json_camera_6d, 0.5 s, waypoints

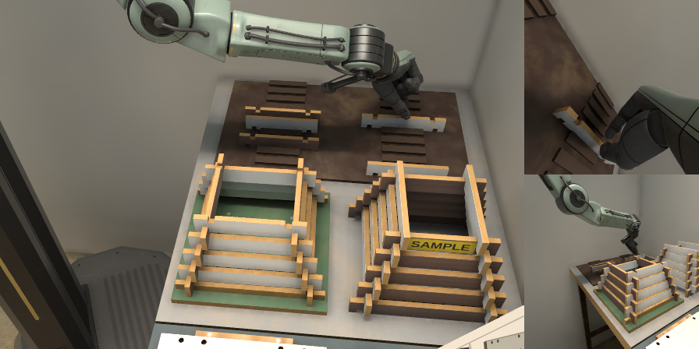R 300 -143 1157, 51 67 54, 22 -71 67, 1, tips 20 41 149, 22 71 151, 8 53 90, -13 48 80. Base. Camera 818, -2 -69 -73
{"arm": {"position": [0.300, -0.143, 1.157], "rotation": [-0.832, 0.216, 0.511, 0.224, -0.712, 0.666], "gripper": 0.001, "thumb": [0.020, 0.041, 0.149], "index": [0.022, 0.071, 0.151], "middle": [0.008, 0.053, 0.090], "ring": [-0.013, 0.048, 0.080]}, "base": [0.000, 0.000, 0.000]}

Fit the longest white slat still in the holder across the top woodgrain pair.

{"arm": {"position": [0.299, -0.127, 1.173], "rotation": [-0.831, 0.215, 0.512, 0.226, -0.712, 0.665], "gripper": 0.002, "thumb": [0.019, 0.042, 0.149], "index": [0.022, 0.071, 0.151], "middle": [0.008, 0.053, 0.089], "ring": [-0.013, 0.048, 0.080]}, "base": [0.000, 0.000, 0.000]}
